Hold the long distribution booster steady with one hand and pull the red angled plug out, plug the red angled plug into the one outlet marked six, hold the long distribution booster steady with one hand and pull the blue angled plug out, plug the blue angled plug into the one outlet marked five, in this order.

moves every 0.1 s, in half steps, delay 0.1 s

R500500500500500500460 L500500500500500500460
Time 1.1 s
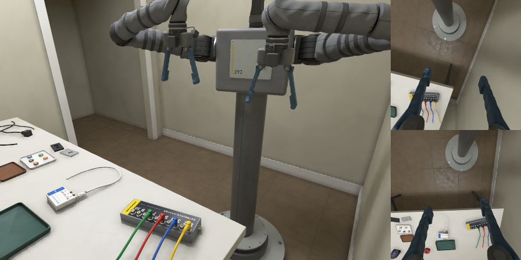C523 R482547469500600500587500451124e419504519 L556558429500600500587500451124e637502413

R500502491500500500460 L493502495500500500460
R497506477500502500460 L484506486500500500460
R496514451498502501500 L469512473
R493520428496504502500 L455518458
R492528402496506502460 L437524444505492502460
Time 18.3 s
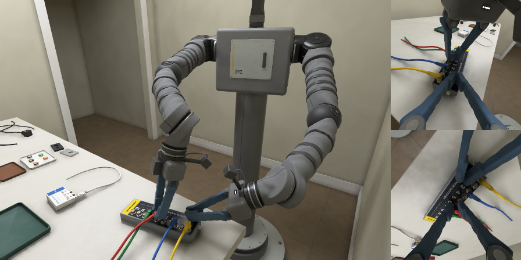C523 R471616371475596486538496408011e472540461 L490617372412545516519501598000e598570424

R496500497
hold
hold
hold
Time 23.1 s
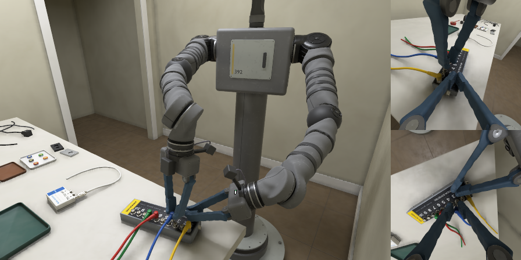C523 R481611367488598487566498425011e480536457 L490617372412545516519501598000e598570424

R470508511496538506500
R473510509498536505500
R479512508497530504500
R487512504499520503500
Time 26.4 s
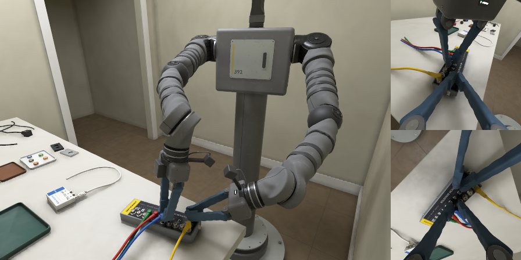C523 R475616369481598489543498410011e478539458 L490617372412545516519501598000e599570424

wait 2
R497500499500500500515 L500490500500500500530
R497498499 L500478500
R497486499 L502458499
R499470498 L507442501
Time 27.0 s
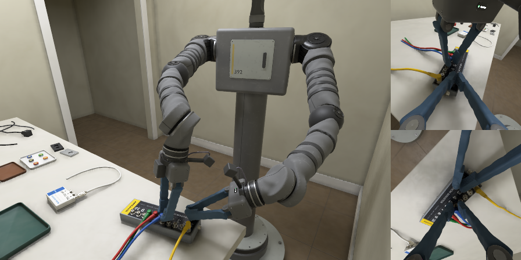C523 R475615369481598489543498410021e479539458 L490614372412545516519501598013e601570424

R500446500 L515428499
R500426500 L523418502
R502410504 L530414501
R502402508 L533414504
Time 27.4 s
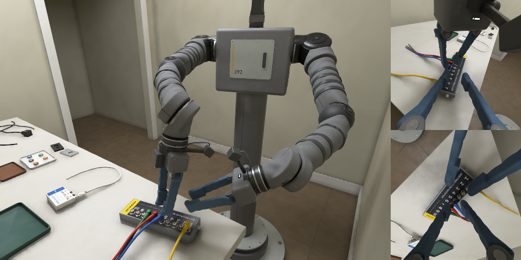C523 R475605369481598489543498410026e475533459 L493602372412545516518501598030e609567421

R503400514 L538420504
R503404521 L538430506
R505422524 L533446504
R505444524 L526460503
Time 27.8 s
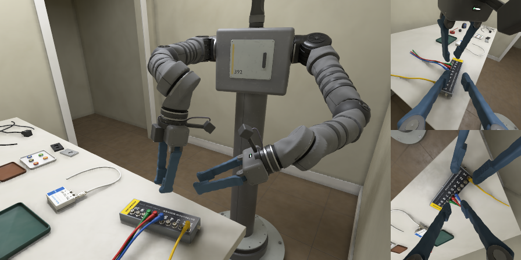C523 R475590372481598489543498410026e469524460 L499590373412545516518502598030e617564419

R502470517 L516476501
hold
hold
hold
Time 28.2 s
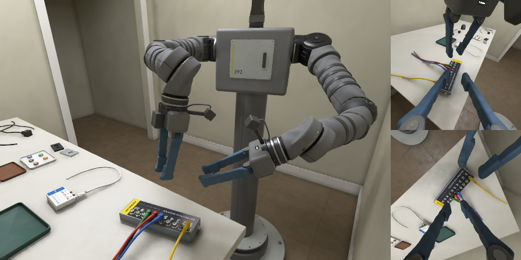C523 R475586374481598489543498410026e466521462 L501587373412545516519501598030e620563418

hold
hold
hold
R503498501
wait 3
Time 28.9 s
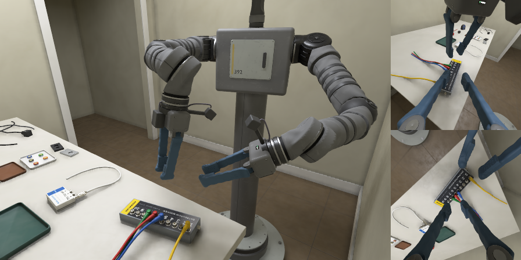C523 R476586374481598489543498410026e466521462 L501587373412545516519501598030e620563418

hold
hold
hold
hold
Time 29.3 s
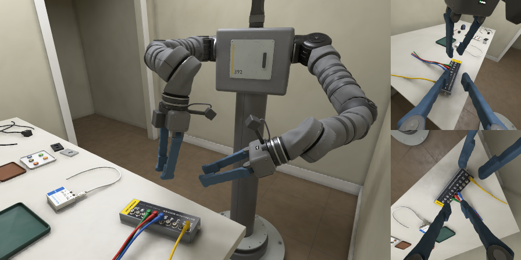C523 R476586374481598489543498410026e466521462 L501587373412545516519501598030e620563418

hold
hold
hold
hold
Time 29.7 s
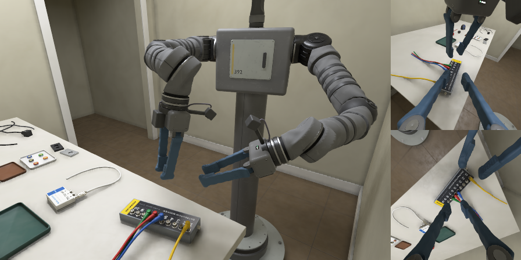C523 R476586374481598489543498410026e466521462 L501587373412545516519501598030e620563418

done
